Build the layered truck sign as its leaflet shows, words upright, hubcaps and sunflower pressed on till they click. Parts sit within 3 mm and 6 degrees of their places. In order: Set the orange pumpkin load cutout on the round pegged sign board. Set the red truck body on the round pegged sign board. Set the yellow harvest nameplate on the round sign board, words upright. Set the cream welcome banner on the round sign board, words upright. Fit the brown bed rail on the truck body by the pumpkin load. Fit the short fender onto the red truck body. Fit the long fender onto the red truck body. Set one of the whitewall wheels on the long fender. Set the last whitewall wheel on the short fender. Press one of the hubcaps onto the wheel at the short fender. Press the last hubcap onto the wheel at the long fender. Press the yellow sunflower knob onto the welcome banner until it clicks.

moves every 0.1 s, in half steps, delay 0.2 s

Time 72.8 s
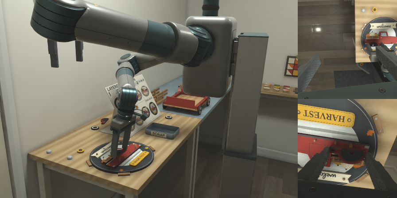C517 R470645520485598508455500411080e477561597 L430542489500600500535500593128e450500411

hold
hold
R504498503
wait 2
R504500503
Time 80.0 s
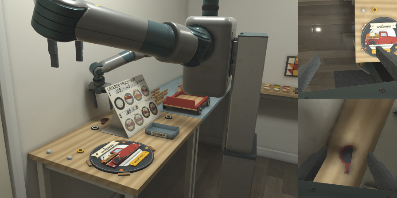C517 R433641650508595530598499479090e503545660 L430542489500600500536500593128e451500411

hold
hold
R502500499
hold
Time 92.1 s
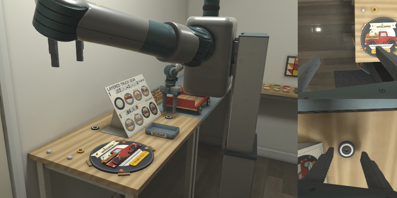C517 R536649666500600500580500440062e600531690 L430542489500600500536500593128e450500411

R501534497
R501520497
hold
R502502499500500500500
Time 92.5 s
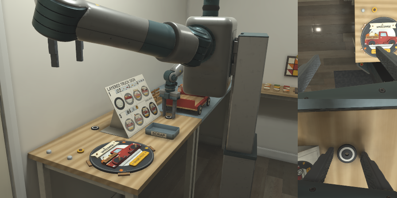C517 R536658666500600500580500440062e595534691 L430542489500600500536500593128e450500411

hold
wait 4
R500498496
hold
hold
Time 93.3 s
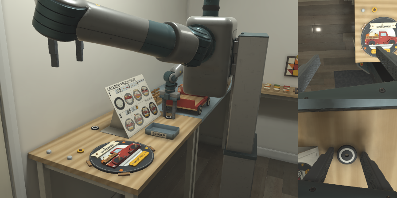C517 R536659666500600500580500440062e594534691 L430542489500600500535500593128e450500411

hold
hold
R500498500500500500460
R500498500500500500460
R500498500500500500460
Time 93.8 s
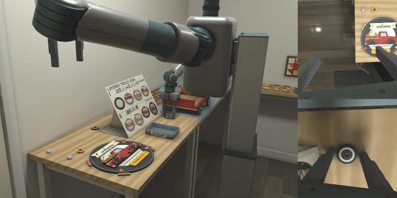C517 R536659666500600500580500440062e594534691 L430542489500600500535500593128e450500411

R501498497500500500490
R501488497500500500490
R501472497500500500490
R502450499
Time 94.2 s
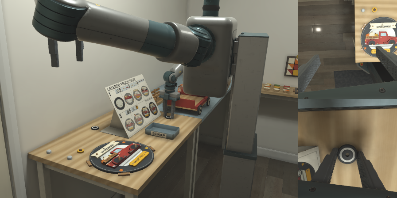C517 R536659666500600500580500440044e594534691 L430542489500600500536500593128e450500411

R502430499
R497424488
R489434468
R475454437
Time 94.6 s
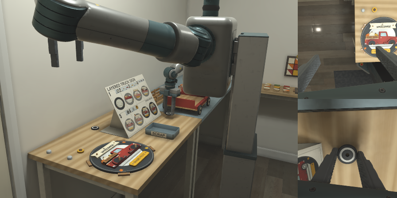C517 R535652666500600500580500440044e598532690 L430542489500600500536500593128e450500411

R460470406e426508512
R448482379e386516516
R443490363
R440494354
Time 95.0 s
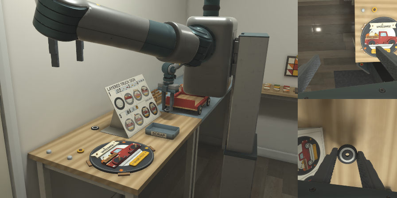C517 R531643655500600500580500440044e596531691 L430542489500600500535500594128e450500411

R438496350
R438498348e317552477
R439498347e315556463
R438498350e314556448
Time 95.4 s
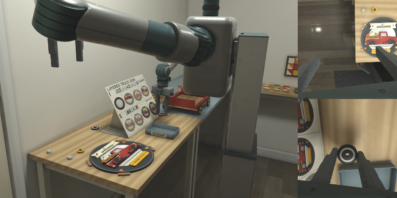C517 R521642632501600500580500440044e572537692 L430542489500600500536500593128e450500411

R438498350e320560432
R438498350e324558417
R438498350e332554404
R438498350e341552391
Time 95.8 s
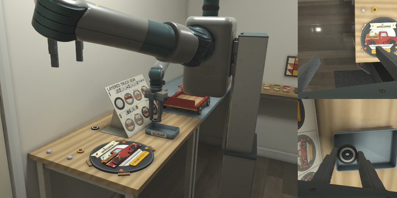C517 R511642608501600500580500440044e542546684 L430542489500600500536500593128e450500411

R438498350e352548382
R438498348e364544374
R438498350e376538368
R440500354e392532368
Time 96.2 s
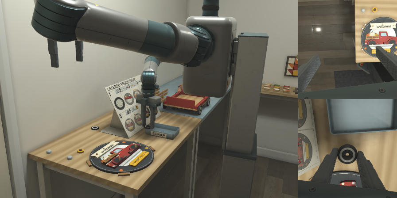C517 R501643583501600500580499440044e516555667 L430542489500600500536500593128e450500411

R444504361e408530371
R452512379e429528385
R461520403
R474520435
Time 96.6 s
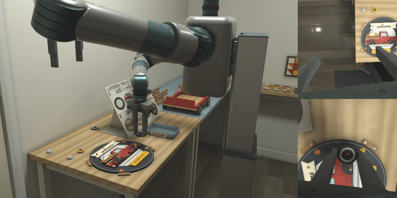C517 R491643560501600500580499440044e497561645 L430542489500600500536500593128e450500411

R486514465
hold
hold
hold
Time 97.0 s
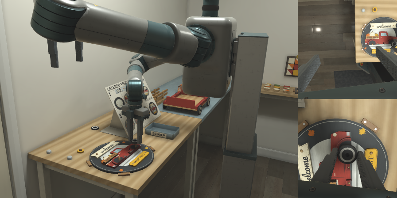C517 R486646549501600500580500440044e490565633 L430542489500600500536500593128e450500411

hold
hold
hold
R504500503
hold
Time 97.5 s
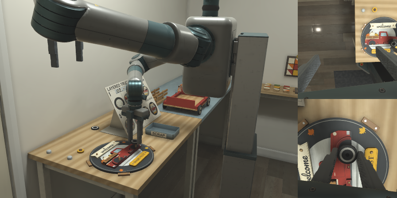C517 R486646549500600500580499440044e490565632 L430542489500600500536500593128e450500411

hold
R504498503
hold
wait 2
R504502500
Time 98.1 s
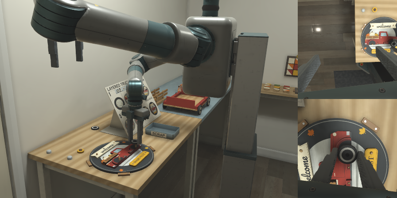C517 R486647549500600500580499440044e490565633 L430542489500600500536500593128e450500411

R507504501501500502500
R507510501
R504514500
R503518501
R503520501
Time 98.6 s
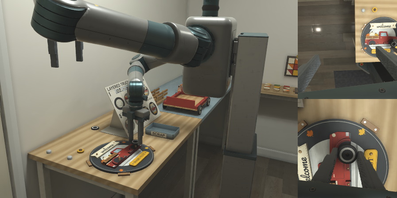C517 R487648549500600500580500440044e491566633 L430542489500600500536500593128e450500411

R503520501
R503520501
hold
hold
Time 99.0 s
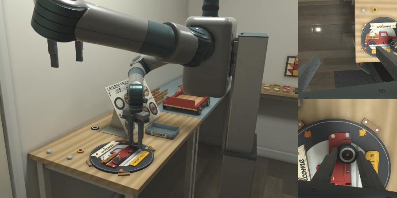C517 R487651549500600500580500440044e491568632 L430542489500600500535500593128e450500411

hold
hold
R503500501500500500517
hold
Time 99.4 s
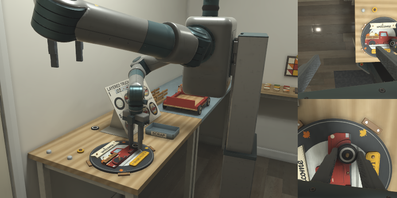C517 R487652549500600500580500440044e492569632 L430542489500600500536500593128e450500411

hold
hold
R501494502
R501474502
R498454501
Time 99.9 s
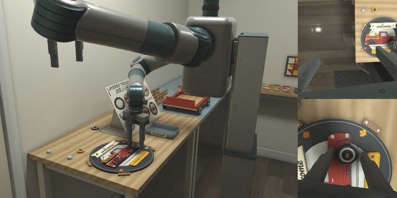C517 R487653549500600500580500440061e492569632 L430542489500600500536500593128e450500411

R479448499500496500500
R454452495500490500500
R413464494500482500500
R383476495500474500500
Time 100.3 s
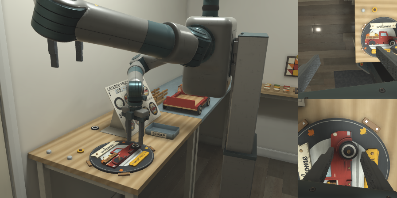C517 R485646549500600500580500441061e491566632 L430542489500600500536500593128e450500411

R359486502500468500500
R349492511500466500500
R344494525498464501500e475460474
R342496541498464501500e478464477
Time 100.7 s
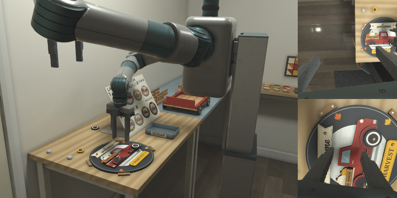C517 R466643548501600501588500453061e486558629 L430542489500600500535500593128e450500411

R351496563499464503500
R363496584499464503500
R382496611499466503500
R405498631499466503500
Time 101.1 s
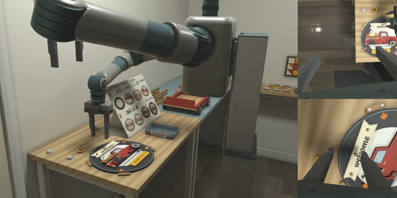C517 R441643555501600500596499472061e482552625 L430542489500600500536500593128e450500411

R430498648499464503500
R454498656499464503500
R475496664501464502500
R493498664501464502500
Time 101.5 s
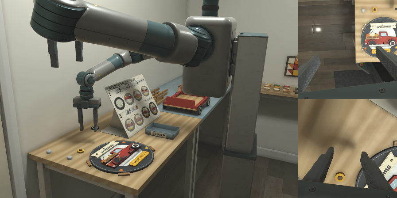C517 R425643575501600500600499491061e483549630 L430542489500600500536500593128e450500411

R506502659501466502500
R516508647501468502500
R519518621501474502500
R519524593500480500500
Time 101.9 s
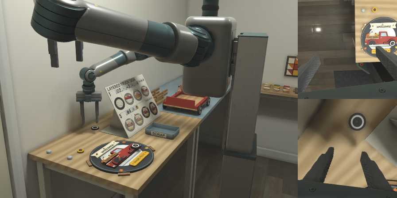C517 R423643601500600500599500511061e490548643 L430542489500600500536500593128e451500411

R513520556
R509510529
hold
hold
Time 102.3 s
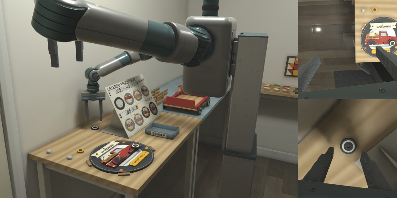C517 R425646616500600499598500522061e496548651 L430542489500600500535500593128e451500411

R503498501
hold
R503508501
R501528502
R501546502500498500500
R503554501
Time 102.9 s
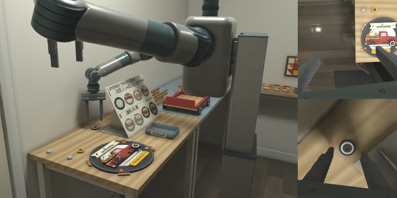C517 R425647616500600500598500522061e497549652 L430542489500600500535500593128e451500411

R503552501
R503542501501500502500
R503528501
R503514501
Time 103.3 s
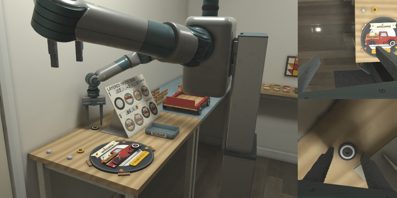C517 R425655617501600500597500523061e496554649 L430542489500600500536500593128e451500411

hold
hold
hold
R503498501500500500460
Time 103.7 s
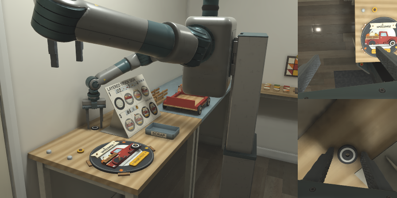C517 R425658617500600500597500522061e496556648 L430542489500600500536500593128e451500411

R503498501500500500460
R503498501500500500460
R503498501500500500490
R503496501500500500490
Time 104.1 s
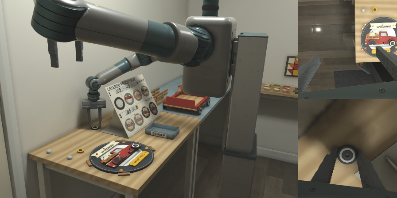C517 R425659617500600500597500522045e496556648 L430542489500600500535500593128e451500411

R503482501500500500490
R503462501
R503438501
R503422496
R497428479
R490442454
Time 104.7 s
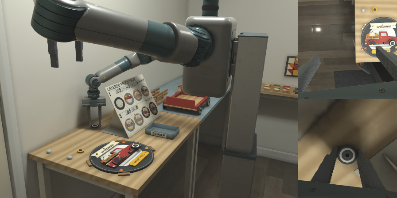C517 R425654617500600500598500522045e497553650 L430542489500600500536500593128e451500411

R484462419
R477474389e450490435
R479486366
R485492355
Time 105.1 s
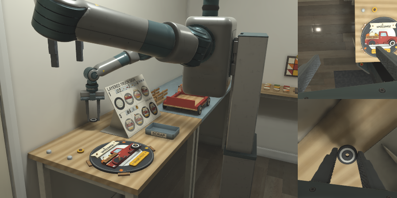C517 R423644611500600500598500522045e494548649 L430542489500600500535500593128e451500411

R495496348
R506498347
R518498346
R531500349
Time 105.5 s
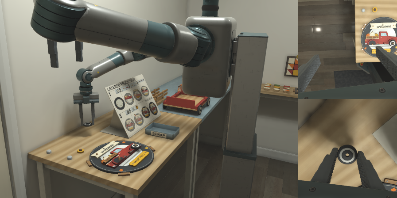C517 R420643588500600501598500522045e486548636 L430542489500600500535500593128e451500411

R545498351
R558498356
R572498362
R585498370
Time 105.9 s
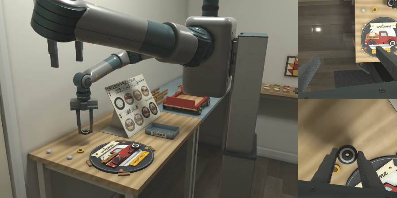C517 R423643566500600500598500522045e480549622 L430542489500600500536500593128e450500411

R597498377
R606498386
R617498396
R623500405
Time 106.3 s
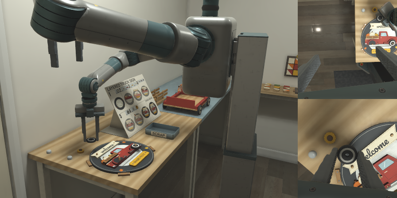C517 R437643541500600501598500522045e477551612 L430542489500600500536500593128e450500411

R625504417
R619508429
R600516444
R581522460
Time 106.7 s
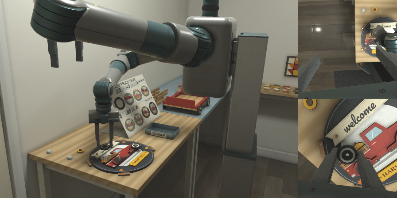C517 R456643525500600500598500522045e476554605 L430542489500600500536500593128e450500411

R549518477
R526510490
hold
hold
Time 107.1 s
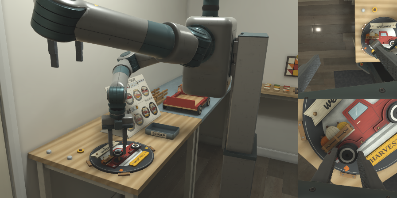C517 R470646518500600500597500522045e477558600 L430542489500600500536500593128e450500411

hold
R503500501
R503502501
R503508501
R503512501
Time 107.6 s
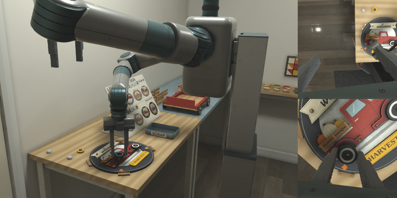C517 R471647517500600500597500522045e477559599 L430542489500600500536500593128e450500411

R503516501
R503518501
R503520501
R503520501
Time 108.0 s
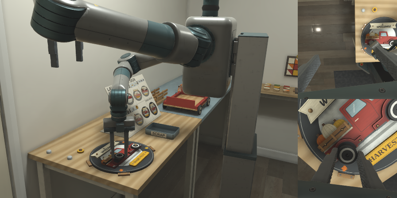C517 R471649517500600500597500522045e477560599 L430542489500600500536500593128e450500411

hold
hold
hold
hold
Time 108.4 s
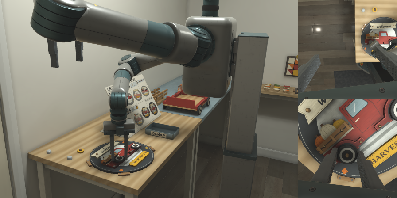C517 R471652517500600500598500522045e478562599 L430542489500600500536500593128e450500411

R503500501500500500530 L504498503500500500460
L504498503500500500460
L503498501500500500460
L503498501500500500460
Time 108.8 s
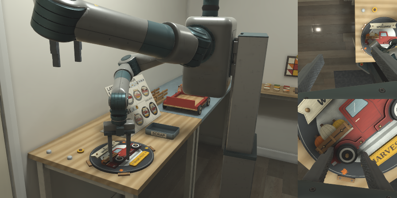C517 R471652517500600500598500522074e478562599 L430542489500600500535500593095e450500411

L504498500500500500460
L505498502500500500460
hold
L504496503500500500481
hold
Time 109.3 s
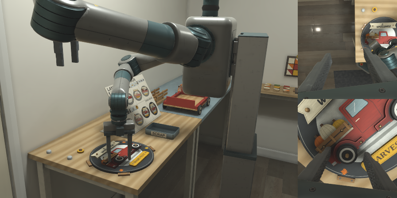C517 R471653517500600500597500522075e478562599 L430542489500600500536500593073e450500411

hold
R503486501 L503508505
R503464501 L499528512
R505442511500498500500 L494558525498504501500
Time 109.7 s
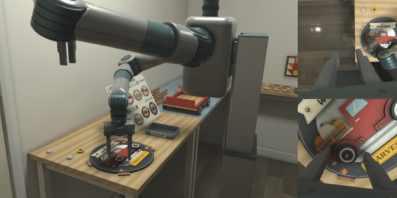C517 R471653517500600500597500522075e478562599 L430542489501600500536500593039e450500411

R509428529500494500500 L488588536
R517420554500490500500 L484614547500506500500
R524414584500484500500 L482628555501506502500
R530410605500480500500 L481636558501508502500
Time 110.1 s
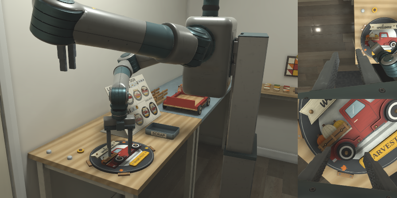C517 R471647518500600500597500523075e477558601 L429548491501600500536500593039e448503413

R536408620500476500500 L481640558501508502500e468556544
R540408627500476500500 L481640558501508502500
R541408629501474497500e537416626 L481640558501508502500
R540408632501474497500e549414627 L481640558503508501500
